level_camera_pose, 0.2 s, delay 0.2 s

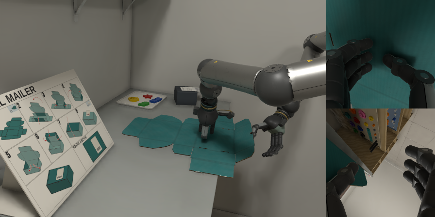R 419 483 1005, -61 59 -53, 77 61 -20, 74, tips 0 -46 145, 23 46 146, 0 46 146, -23 46 146. L 199 455 1024, 8 92 39, -24 40 -89, 15, tips 0 12 141, 23 -21 146, 0 -21 146, -23 -21 146. Base. Camera 1325, 2 33 94, 100 -7 0
R605621501439559447577561480074t500500500i500500500m500500500r500500500 L550614506508592539476540411015t500500500i500500500m500500500r500500500 B500500500

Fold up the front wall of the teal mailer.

R591608505449565444585547477080t500495500 L551617505509592538476539411053t500538507
